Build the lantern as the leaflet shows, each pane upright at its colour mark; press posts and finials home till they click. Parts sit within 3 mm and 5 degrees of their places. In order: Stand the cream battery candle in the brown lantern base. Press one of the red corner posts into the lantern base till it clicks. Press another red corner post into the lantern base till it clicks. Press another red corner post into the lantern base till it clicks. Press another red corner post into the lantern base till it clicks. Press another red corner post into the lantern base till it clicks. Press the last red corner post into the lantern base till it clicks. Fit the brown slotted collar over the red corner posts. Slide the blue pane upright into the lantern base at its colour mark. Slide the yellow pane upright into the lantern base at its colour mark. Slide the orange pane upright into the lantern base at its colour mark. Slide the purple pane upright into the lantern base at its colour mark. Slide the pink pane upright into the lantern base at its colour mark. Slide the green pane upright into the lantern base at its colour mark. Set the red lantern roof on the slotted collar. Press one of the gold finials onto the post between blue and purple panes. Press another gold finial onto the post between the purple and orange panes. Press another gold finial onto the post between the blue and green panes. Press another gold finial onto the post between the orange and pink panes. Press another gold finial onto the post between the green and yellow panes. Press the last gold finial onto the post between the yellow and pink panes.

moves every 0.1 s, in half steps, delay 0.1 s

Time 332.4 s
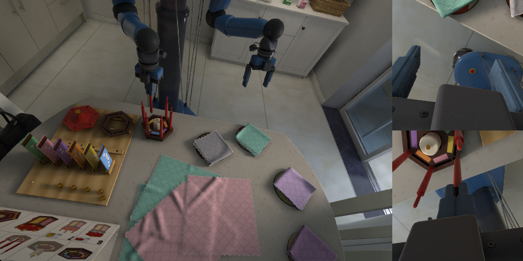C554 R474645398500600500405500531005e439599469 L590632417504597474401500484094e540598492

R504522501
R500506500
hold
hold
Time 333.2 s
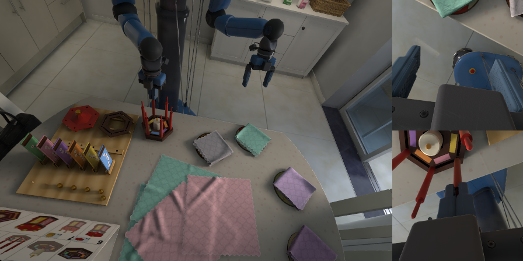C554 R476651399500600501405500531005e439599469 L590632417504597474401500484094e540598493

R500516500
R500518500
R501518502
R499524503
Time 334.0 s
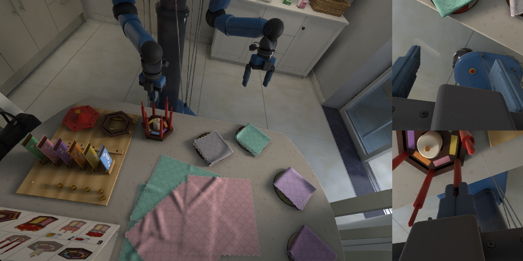C554 R476654399500600500405500531005e439599469 L590632417504597474401500484094e540598493

R500498500500500500512
R500496500
hold
hold
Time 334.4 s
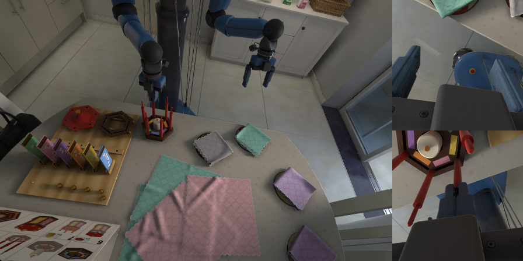C554 R476654399500600500405499531009e439599469 L590632417504597474401500484094e540598492

hold
hold
R500496500
R500482500
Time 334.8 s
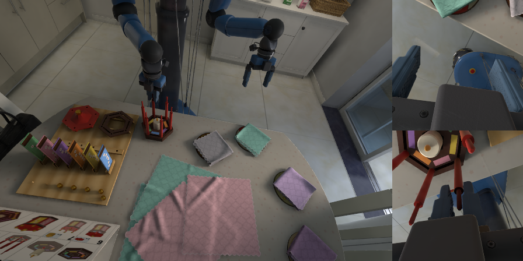C554 R476654399500600500405500531017e439599469 L590632417504597474401500484094e540598492

R500464500
R500452500499500498500
R500448500497500497500
R497454499492500496500
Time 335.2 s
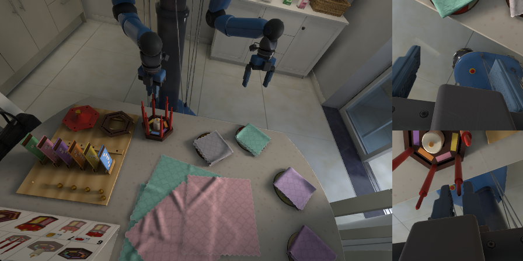C554 R476644399501600499405501531017e439599469 L590632417504597474401500484094e540598492

R492464496492500496529
R474480491493498498500
R452496488496494499500
R429512482500492500500
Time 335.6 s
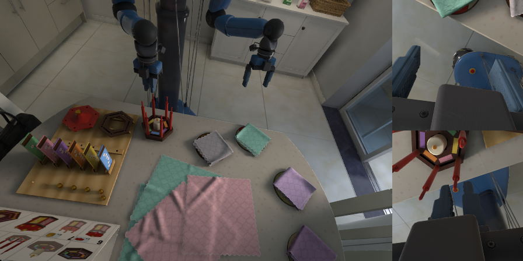C554 R470639397503600494404505529018e438598472 L590632417504597474401500484094e540598492

R411524478503490501500
R405532478503488503500
R405532478503488503500
R407534477503490503500
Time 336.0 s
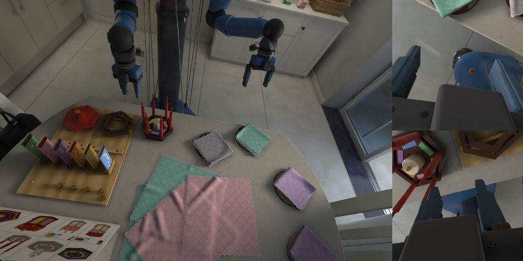C554 R453644392503600496402504521046e440598473 L590632417504597474401500484094e540598492

R409540478503490503500
R416548478501490504500
R422556480501492504500
R434564483501494504500
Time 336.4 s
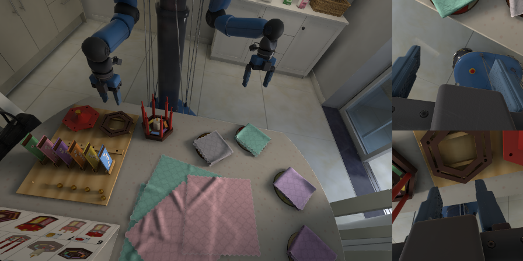C554 R432655387502600499401502514046e441599467 L590632417504597474401500484094e540598492

R446572488501494504500
R460578492501494504500
R473580494
R486568496
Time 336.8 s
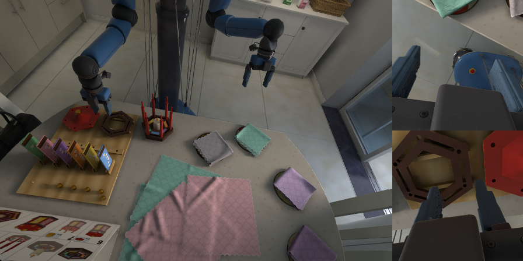C554 R423670385500600500401500510046e440599463 L590632417504597474401500484094e540598492

R496550499
R499526498
R500508500500500500500
hold
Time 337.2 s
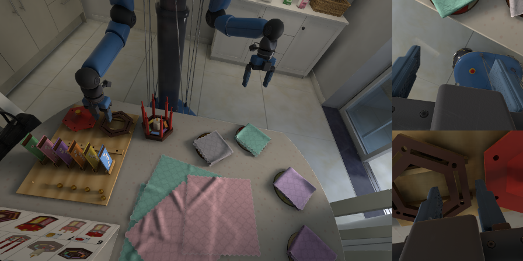C554 R421679384500600500400500510046e439598459 L590632417504597474401500484094e540598492

hold
R500514500
R500530500
R500534500
R500528500
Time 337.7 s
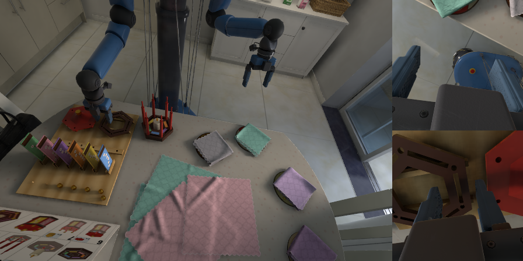C554 R422683384500600500400500510046e439598458 L590632417504597474401500484094e540598493

R500516500
hold
hold
R501500502500500500460
R500500500500500500460
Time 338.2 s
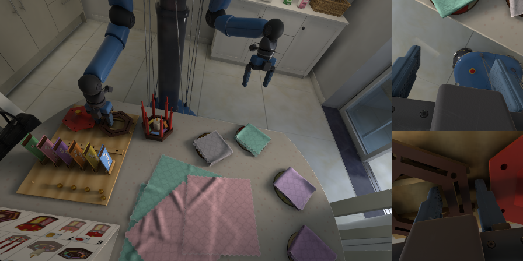C554 R422687384500600500400500510046e439598457 L590632417504597474401500484094e540598492

R500500500500500500460
hold
R500500500500500500467
hold
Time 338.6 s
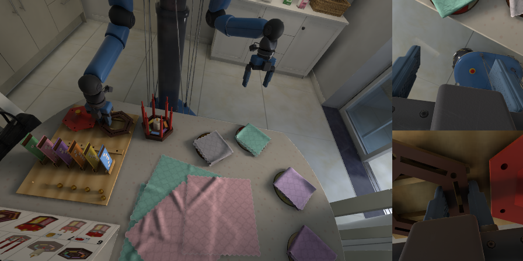C554 R422687384500600500400500510029e439598457 L590632417504597474401500484094e540598492

hold
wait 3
R500476500
R500450500498500501500
R500426500496500501500
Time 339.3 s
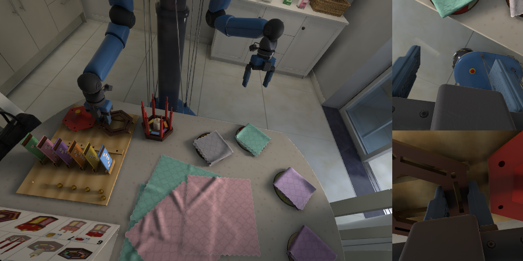C554 R421682384500600499400500510029e439598459 L590632417504597474401500484094e540598492

R500408500496500501500
R500398500496500501500
R502398499496500501500
R509400495496496501500
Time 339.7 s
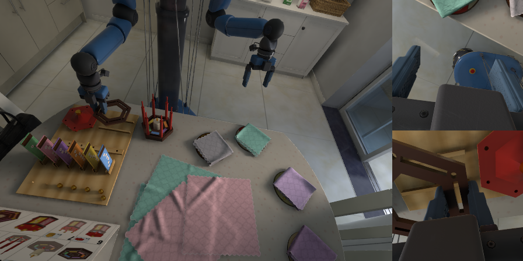C554 R422660384499600495400499510029e441599465 L590632417504597474401500484094e540598492

R520404496498494501500
R536418495498490501500
R553436494500484500500
R571454492502480499500
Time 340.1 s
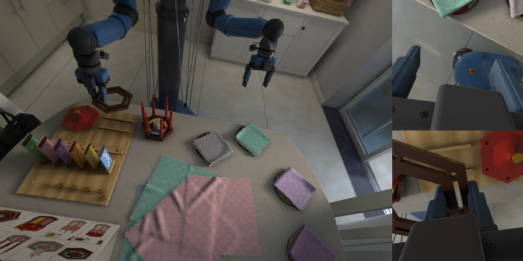C554 R429642383498600494400498502029e441599465 L590632417504597474401500484094e540598492

R585470490502476499500
R595486489504472499500
R599500488506470498500
R601508489506470498500
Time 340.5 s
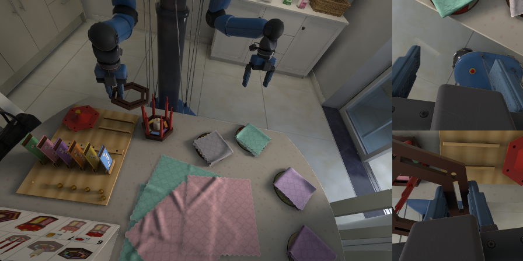C554 R450638381499600496402498481029e442599461 L590632417504597474401500484094e540598493

R599510490504470499500
R585516490504474499500
R565520492503482497500
R537524497501490497500
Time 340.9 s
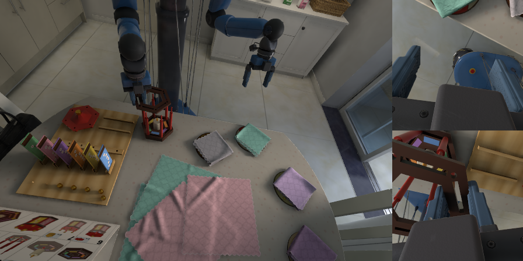C554 R468642380500600499407499463029e444598455 L590632417504597474401500484094e540598493

R515524500
R502514499
R498504501
hold
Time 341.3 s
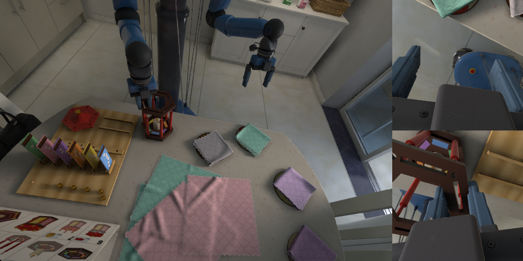C554 R470645379500600499408500462029e445598455 L590632417504597474401500484094e540598492

hold
hold
R500504500
R500508500
R499510503
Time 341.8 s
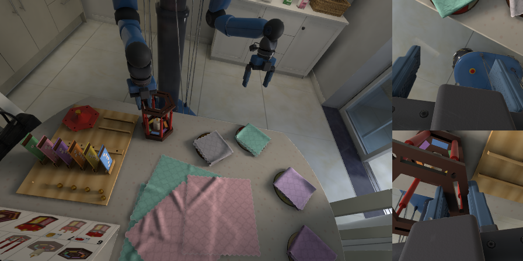C554 R470646379500600499408500462029e444598455 L590632417504597474401500484094e540598492

R499510503
R500508500
R500508500
R500510500
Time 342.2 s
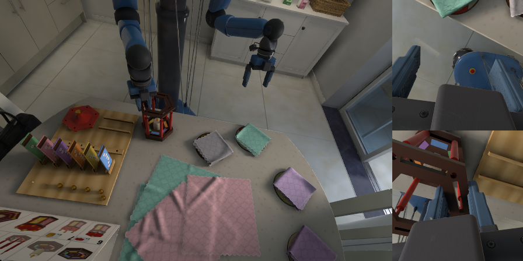C554 R470648380500600499408500462029e444598455 L590632417504597474401500484094e540598492

R500510500
R500508500
R500508500
R500510500
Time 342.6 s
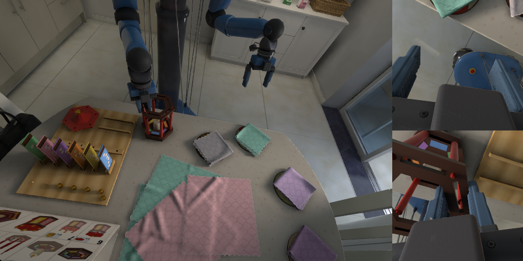C554 R470650380500600499408500462029e444598455 L590632417504597474401500484094e540598492

R500510500
R500508500
R500508500
R500510500
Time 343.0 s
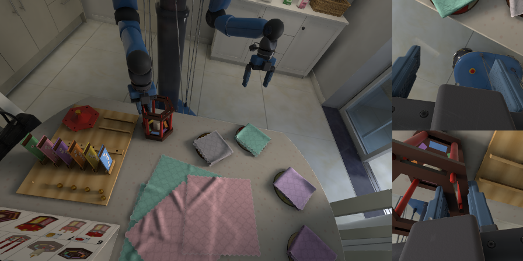C554 R470652379500600499408500462029e444598456 L590632417504597474401500484094e540598492

R500510500
R501508502
R501508502
R500510500
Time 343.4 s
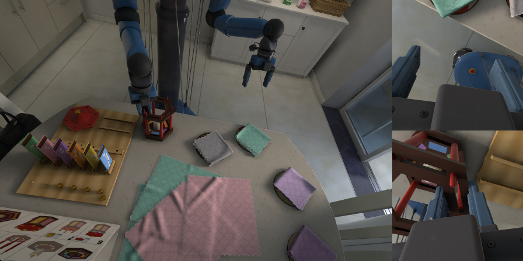C554 R470655380500600499408500462029e444598456 L590632417504597474401500484094e540598492

R500508500
R500504500
hold
hold
R500500500
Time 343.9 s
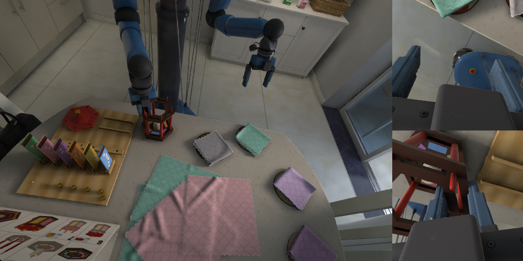C554 R470656380500600500408500462029e444598456 L590632417504597474401500484094e540598492

hold
hold
hold
R500500500500500500514
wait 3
R500490500
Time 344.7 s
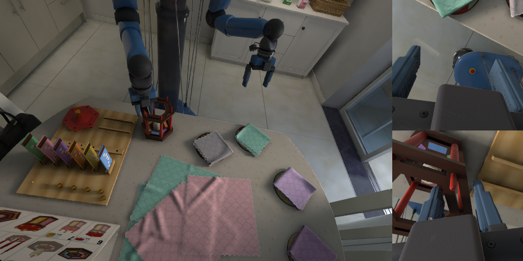C554 R470656380500600500408500462043e444598456 L590632417504597474401500484094e540598492

R500470500
R499452498
R497442497498500501500
R492444488496502499480
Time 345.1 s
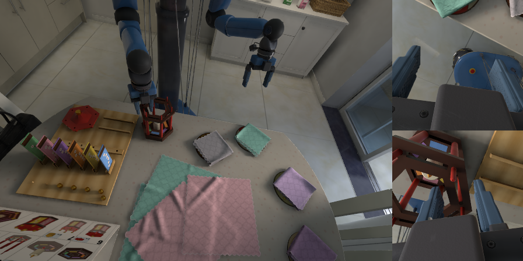C554 R470648379500600499408500462043e444598455 L590632417504597474401500484094e540598492

R483456474489508499500
R474474458482512497500
R465490442476516497500
R459498431472520496500
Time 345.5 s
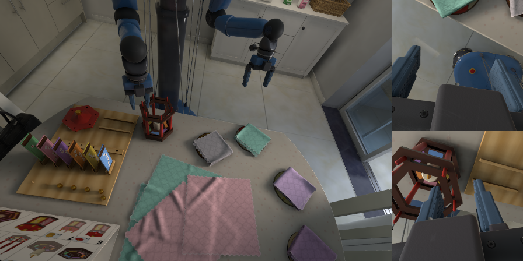C554 R466640374501600491406498467037e444598454 L590632417504597474401500484094e540598492

R456502428469520495500
R454504428467520496500
R455506430470522497500
R455504430470522497500
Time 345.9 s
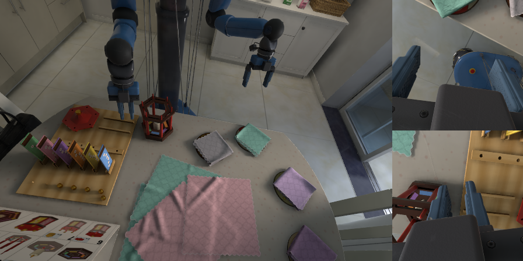C554 R457640358502595469402496482023e443598454 L590632417504597474401500484094e540598492

R454504428467520496500
R455504430467520496500
R455506432470520497500
R460510441474518498500
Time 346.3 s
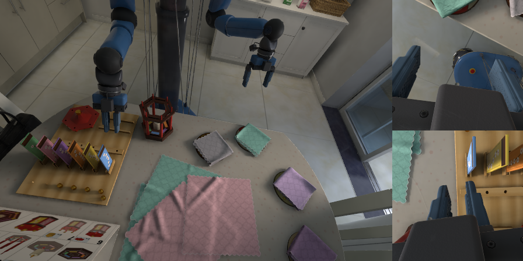C554 R446642340497584446400498501023e442598451 L590632417504597474401500484094e540598492

R474516458480512498500
R485518478489508497500
R493510492
R499500498498500501500
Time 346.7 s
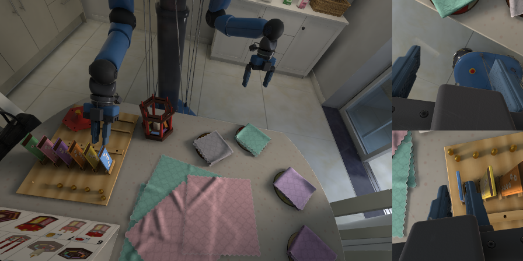C554 R441645332494577437400500509023e441597450 L590632417504597474401500484094e540598492

hold
hold
R499512490
R498524480
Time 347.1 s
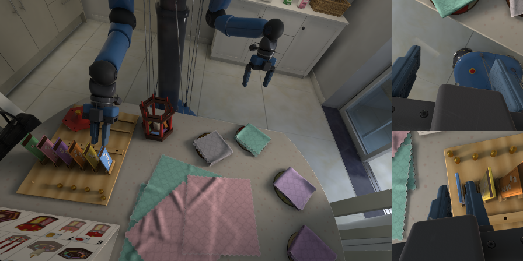C554 R440645332494577436400500509023e441597449 L590632417504597474401500484094e540598492

R498526475
R498524480
R498512488498500501500
R499504498
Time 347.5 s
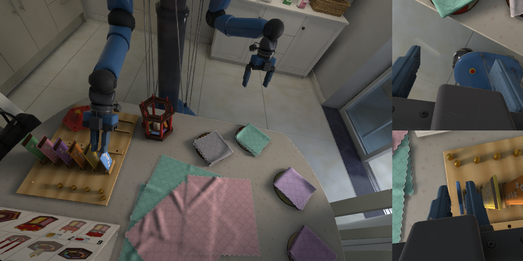C554 R440651327494577436400500509023e442596444 L590632417504597474401500484094e540598492

hold
R501498502500500500478
hold
hold
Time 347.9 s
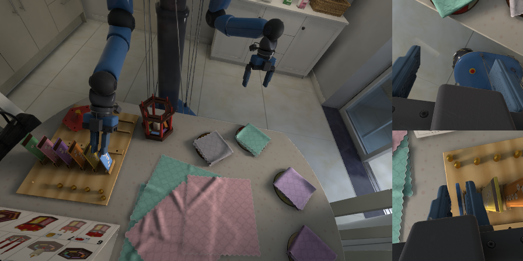C554 R440650327494576435400500509023e442596444 L590632417504597474401500484094e540598493

hold
hold
hold
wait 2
R500478500
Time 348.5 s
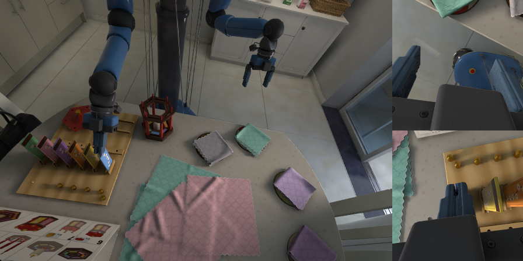C554 R440650327494576435400500509004e442596444 L590632417504597474401500484094e540598492

R500454500
R503448501500496500500
R509454508500492500500
R518458517500482500500
